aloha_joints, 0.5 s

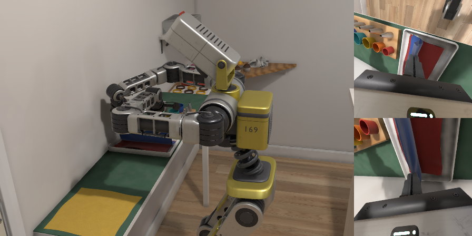R joints 93 18 -98 74 -101 102 -126, 526 -156 92, 4 -40 -91, 0 91 -40, 2. L joints 91 2 -93 96 88 -63 95, 352 -159 93, 1 -41 -91, -1 91 -41, 2. Torso joints 384. Base. Camera -223 1370 856, 29 -87 -40, -95 -30 -4
[1.580, 0.040, -1.626, 1.673, 1.537, -1.097, 1.654, 0.02, 1.629, 0.320, -1.714, 1.298, -1.757, 1.784, -2.194, 0.02, 0.384, 0.000, 0.000, 0.000]

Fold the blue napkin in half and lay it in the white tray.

[1.562, 0.073, -1.635, 1.707, 1.514, -1.072, 1.658, 0.04, 1.617, 0.290, -1.725, 1.277, -1.766, 1.785, -2.183, 0.03, 0.384, 0.000, 0.000, 0.000]
